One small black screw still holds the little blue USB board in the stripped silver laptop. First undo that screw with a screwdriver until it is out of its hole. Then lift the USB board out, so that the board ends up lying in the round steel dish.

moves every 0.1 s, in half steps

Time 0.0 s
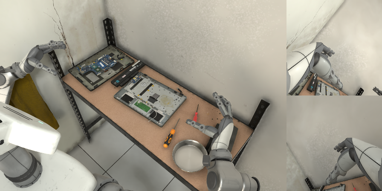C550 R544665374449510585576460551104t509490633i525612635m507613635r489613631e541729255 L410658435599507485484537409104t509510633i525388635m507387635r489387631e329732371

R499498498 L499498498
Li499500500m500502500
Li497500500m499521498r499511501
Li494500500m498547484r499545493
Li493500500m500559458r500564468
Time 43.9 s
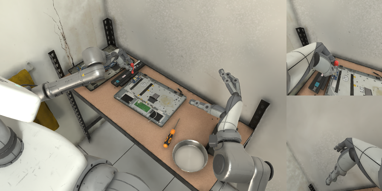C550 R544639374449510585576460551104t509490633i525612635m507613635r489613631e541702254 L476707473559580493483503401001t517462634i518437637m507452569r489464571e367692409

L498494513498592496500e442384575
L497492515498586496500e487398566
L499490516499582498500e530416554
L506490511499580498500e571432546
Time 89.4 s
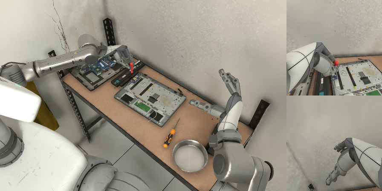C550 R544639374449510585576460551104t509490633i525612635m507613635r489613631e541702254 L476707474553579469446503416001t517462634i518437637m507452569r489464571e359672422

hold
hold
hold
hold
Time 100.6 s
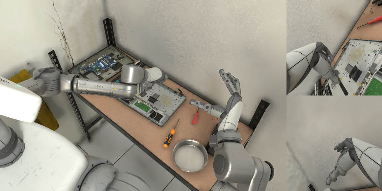C550 R544639373449510585576460551104t509490633i525612635m507613635r489613631e541702254 L505722454499596529415514450025t515478622i517422623m507453580r489457571e395677420

L442494557478470493500t500499500i500501500m500500501r500501500
L443494559478470493500t500500501m500500501r500500501e472490510
L441496560478470493500t500503501m500500501r500500501
L441498560478472493500
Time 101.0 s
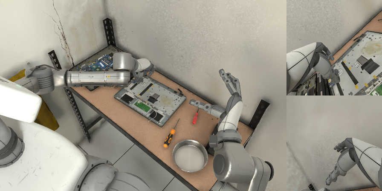C550 R544639374449510585576460551104t509490633i525612635m507613635r489613631e541702254 L493721466499599512429508431022t515476623i517423623m507453580r489457572e388675422

L442510557481476494500i500499500
L447522550487482496500
L459528537
L474522523
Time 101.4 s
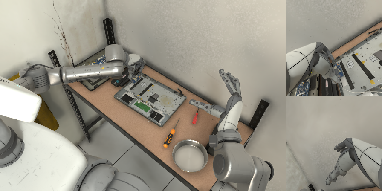C550 R544639374449510585576460551104t509490633i525612635m507613635r489613631e541702254 L482725477502600501439502421023t515477622i517422623m507453580r489457571e383676422

L487512509500500500500
hold
hold
hold
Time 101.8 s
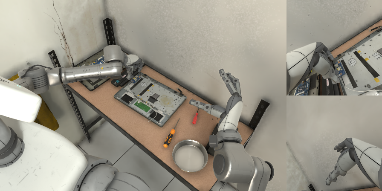C550 R544639373449510585576460551104t509490633i525612635m507613635r489613631e541702254 L481727478502600501439502421023t515477622i517422623m507453580r489457571e382676422

hold
hold
hold
hold
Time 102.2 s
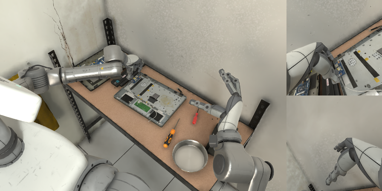C550 R544639374449510585576460551104t509490633i525612635m507613635r489613631e541702254 L481727478502600501439502421023t515477622i517422623m507453580r489457571e382676422

hold
hold
hold
hold
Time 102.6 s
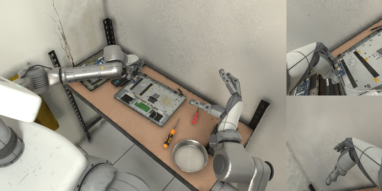C550 R544639374449510585576460551104t509490633i525612635m507613635r489613631e541702254 L481727478502600501439502421023t515477622i517422623m507453580r489457571e382676422

hold
hold
L497510499
L497520499
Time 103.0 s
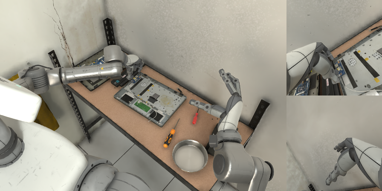C550 R544639373449510585576460551104t509490633i525612635m507613635r489613631e541702254 L481728478502600501439502421023t515477622i517422623m507453580r489457571e382677422

L497522499
L499518498
L499516498
L497514499
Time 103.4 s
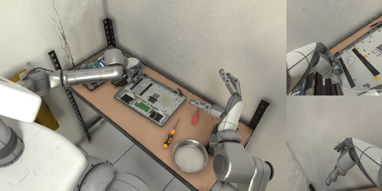C550 R544639374449510585576460551104t509490633i525612635m507613635r489613631e541702254 L481733478502600501439502421023t515477622i517422623m507453580r489457571e383679420

L497508499
hold
hold
hold
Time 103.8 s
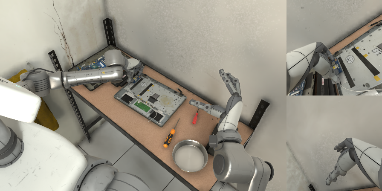C550 R544639373449510585576460551104t509490633i525612635m507613635r489613631e541702254 L481734478502600501438502421023t515477622i517422623m507453580r489457571e383679420

Lt500500501
hold
hold
L497500499t500497500i500503500
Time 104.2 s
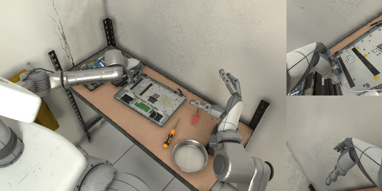C550 R544639373449510585576460551104t509490633i525612635m507613635r489613631e541702254 L481733478502600501438502421023t515477622i517422623m507453580r489457571e383679420

Lt501495500i501505500
L497498499
Lt501496500i500499500
Lt501496501
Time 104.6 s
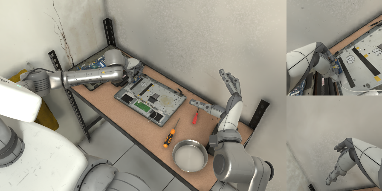C550 R544639374449510585576460551104t509490633i525612635m507613635r489613631e541702254 L481733478502600501439502421017t516472622i517424624m507453580r489457571e383679420

hold
Lt501496500
Lt501495500
Lt500499500
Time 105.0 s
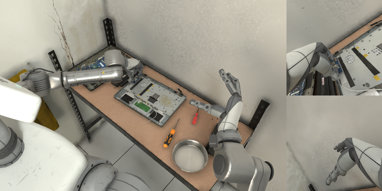C550 R544639373449510585576460551104t509490633i525612635m507613635r489613631e541702254 L480733478502600501439502421014t517469622i517423623m507453580r489457571e383679420

Lt500496499i500504499m500500499r500500499
Lt500495499i500505499m500500497r500500497
Lt501495499i501505499m500500496r500500497
L500496500t500494498i500503499r500500497e502492504
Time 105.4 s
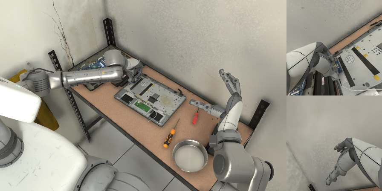C550 R544639373449510585576460551104t509490633i525612635m507613635r489613631e541702254 L480733478502600501439502421012t517468622i518427623m507453577r489457569e383679420

L500492500i500502500m500500497r500499497
L500486500t500493499i500502500
L497480499t500495499i501505499m500500498r500499498
L497476499t500495499i501507498m500499498r500499498
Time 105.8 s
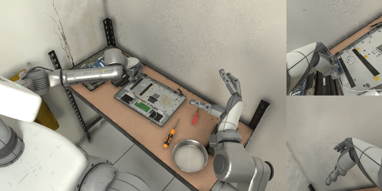C550 R544639374449510585576460551104t509490633i525612635m507613635r489613631e541702254 L481731478502600501439502421009t517465622i517426623m507453575r489456566e383678421

L497476499t500494498i501508497m500499497r500499498
L499476498t500493498i501509497r500499497
L499478498t501491498m500500497
L497486499t501491497i502510496m500500497r500499498
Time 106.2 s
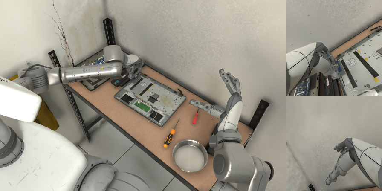C550 R544639374449510585576460551104t509490633i525612635m507613635r489613631e541702254 L481727478502600501438502421010t517466623i518427623m507452571r489454563e382676422

Lt501490497r500499498
Lt501489496i502511496m500499498
Lt501489496
Lt500490496r500500499
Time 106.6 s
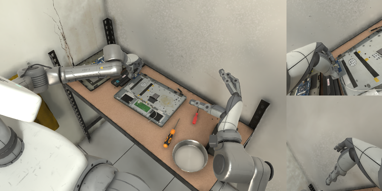C550 R544639374449510585576460551104t509490633i525612635m507613635r489613631e541702254 L481726478502600501439502421010t517465623i518427623m507451568r489453561e382676422

Lt500490496m500500499
Lt500490496
Lt500490497
Lt500490497
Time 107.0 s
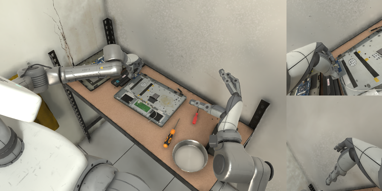C550 R544639374449510585576460551104t509490633i525612635m507613635r489613631e541702254 L481726478502600501439502421010t517466622i518427623m507451568r489453560e382676422

Lt500490497
Lt501489496
Lt501489496
Lt501489496
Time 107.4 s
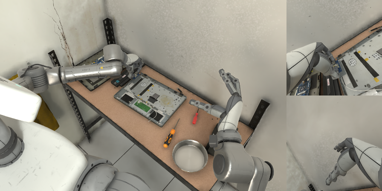C550 R544639374449510585576460551104t509490633i525612635m507613635r489613631e541702254 L481726478502600501439502421010t517466623i518427623m507451568r489453560e382676422

Lt501489496
Lt501489496
Lt501489496
Lt501489496
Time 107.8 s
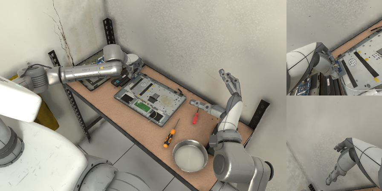C550 R544639374449510585576460551104t509490633i525612635m507613635r489613631e541702254 L481726478502600501439502421010t517466623i518427623m507451568r489453560e382676422

Lt501489496
Lt501489496
Lt501489496
Lt501489496
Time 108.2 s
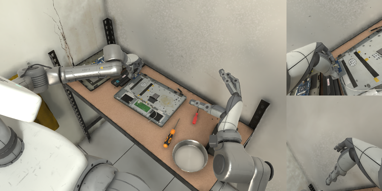C550 R544639374449510585576460551104t509490633i525612635m507613635r489613631e541702254 L481726478502600501439502421010t517466623i518427623m507451568r489453560e382676422

Lt501489496
Lt501489496
Lt501489496
Lt501489496
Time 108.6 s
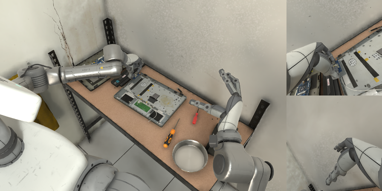C550 R544639374449510585576460551104t509490633i525612635m507613635r489613631e541702254 L481726478502600501439502421010t517466623i518427623m507451568r489453560e382676422

Lt501489496
Lt501489496
Lt501489496
Lt501489496
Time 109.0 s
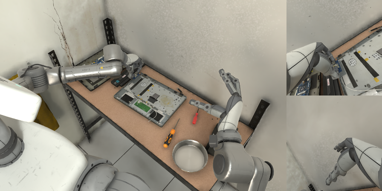C550 R544639374449510585576460551104t509490633i525612635m507613635r489613631e541702254 L481726478502600501439502421010t517466623i518427623m507451568r489453560e382676422

Lt501489496
Lt501489496
L503490492t501489496
L510480479t501489496
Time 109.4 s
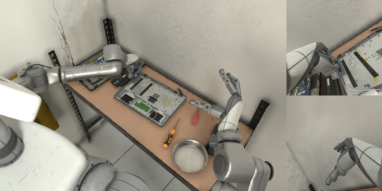C550 R544639374449510585576460551104t509490633i525612635m507613635r489613631e541702254 L481726477502600501439502421010t517466623i518427623m507451568r489453560e382675422

L520468460t501489496
L528460441500504500500t501489496
L538464422500510500500t501489496
L545474409500516500500t501489496e520500499
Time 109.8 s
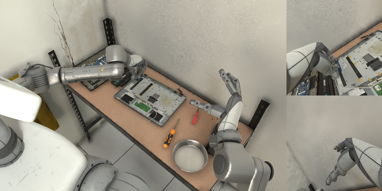C550 R544639373449510585576460551104t509490633i525612635m507613635r489613631e541702254 L487719466502600501436502423010t517466623i518427623m507451568r489453560e384676422

L549486404500522500500t501489496
L549490404500526500500t501489496
L549494403498526501500t501489496
L549496403498526501500t501489496
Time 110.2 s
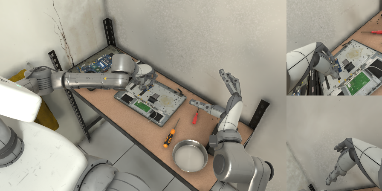C550 R544639374449510585576460551104t509490633i525612635m507613635r489613631e541702254 L498717445502600501424502435010t517466623i518427623m507451568r489453560e389677421

L547496404500526500500t501489496
L547494404499526498500t501489496e538502491
L549496403497524499500t501489496e543500491
L549496403497524499500t501489496
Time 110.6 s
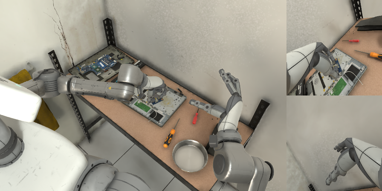C550 R544639373449510585576460551104t509490633i525612635m507613635r489613631e541702254 L509716424502600501413502451010t517466623i518427623m507451568r489453560e397678419

L549496403500526500500t501489496
L547494404500526500500t501489496
L547494404499526498500t501489496
L549494403499526498500t501489496
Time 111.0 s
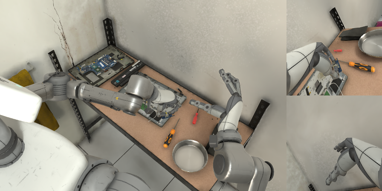C550 R544639373449510585576460551104t509490633i525612635m507613635r489613631e541702254 L519716404502600501405502468010t517466623i518427623m507451568r489453560e408679415

L549494403500526500500t501489496
L549496403500526500500t501489496e562490477
L549496403499524498500t501489496e561488475
L547494404499524498500t501489496e563490469
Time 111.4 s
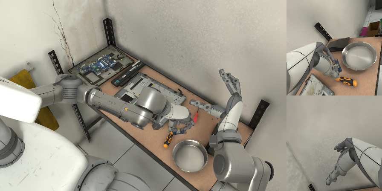C550 R544639373449510585576460551104t509490633i525612635m507613635r489613631e541702254 L530715383502600500401502486010t517466623i518427623m507451568r489453560e422677410

L545496409499524498500t501489497
L542498415500522500500
L529508438498516501500
L513518468499508498500e519496488
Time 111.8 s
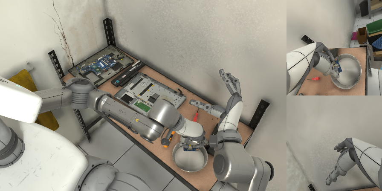C550 R544639373449510585576460551104t509490633i525612635m507613635r489613631e541702254 L539716366501600500400501502010t517466623i518427623m507451568r489453560e433676403

L502518490499504498500e504494500
Le501496502
hold
hold
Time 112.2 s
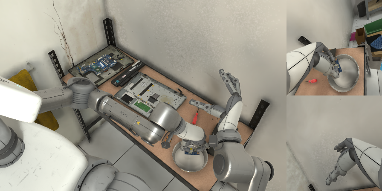C550 R544639374449510585576460551104t509490633i525612635m507613635r489613631e541702254 L540718364502600500400502504010t517466623i518427623m507451568r489453560e433675403

hold
hold
hold
hold
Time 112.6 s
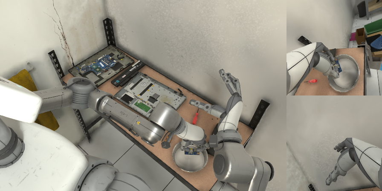C550 R544639373449510585576460551104t509490633i525612635m507613635r489613631e541702254 L540718364502600499400502504010t517466623i518427623m507451568r489453560e433675403

hold
hold
hold
hold
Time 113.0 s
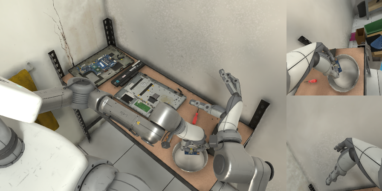C550 R544639373449510585576460551104t509490633i525612635m507613635r489613631e541702254 L540718364502600499400502504010t517466623i518427623m507451568r489453560e433675403

hold
hold
hold
hold
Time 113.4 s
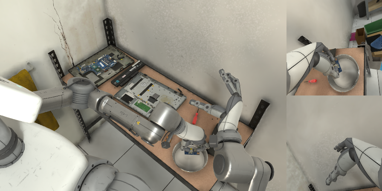C550 R544639373449510585576460551104t509490633i525612635m507613635r489613631e541702254 L540718364502600499400502504010t517466623i518427623m507451568r489453560e433675403

hold
hold
L498510501
L498526501
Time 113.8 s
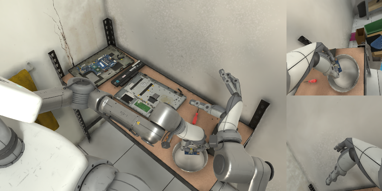C550 R544639373449510585576460551104t509490633i525612635m507613635r489613631e541702254 L540719365502600499400502504010t517466623i518427623m507451568r489453560e433675403

L496540502
L496548502e496506497
L498544501e500492504
L498534501e501496502
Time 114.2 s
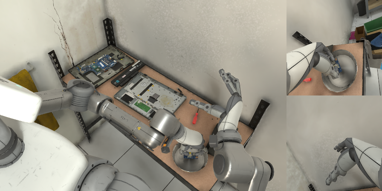C550 R544639373449510585576460551104t509490633i525612635m507613635r489613631e541702254 L540729365502600499400502504010t517466623i518427623m507451568r489453560e432677402

L498524501e500506496
L497518499e499508494
L497508499e500506496
Le501502497
